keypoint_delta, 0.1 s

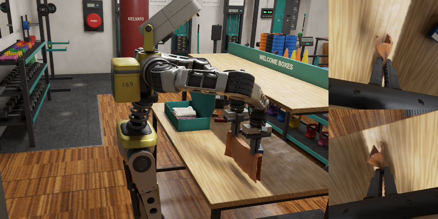R 391 590 1175, 0 100 0, -97 0 -23, 6. L 349 591 1358, 0 100 -1, 97 0 24, 6. Base. Camera 750, 1 33 94, 100 -2 0

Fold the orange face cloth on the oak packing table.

R498516499496500499504500501 L499515500496500499504500501 B500500500
